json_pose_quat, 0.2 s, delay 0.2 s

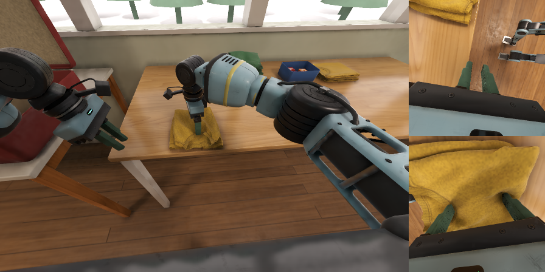R 622 -4 21, 0 0 -100, 99 17 0, 101. L 470 207 112, 0 -34 -94, -100 1 0, 20. Base. Head -5 50. Camera 219 -7 414, 64 -6 -77, -9 -100 0
{"right": {"position": [0.622, -0.004, 0.021], "rotation": [0.001, -0.645, -0.764, -0.001], "gripper": 0.101}, "left": {"position": [0.470, 0.207, 0.112], "rotation": [0.125, 0.694, -0.698, 0.123], "gripper": 0.020}, "base": [0.000, 0.000, 0.000], "head": [-0.088, 0.874]}

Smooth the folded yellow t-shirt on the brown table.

{"right": {"position": [0.621, -0.004, 0.022], "rotation": [0.000, -0.645, -0.764, 0.000], "gripper": 0.096}, "left": {"position": [0.469, 0.207, 0.112]}, "base": [-0.001, 0.000, 0.000]}
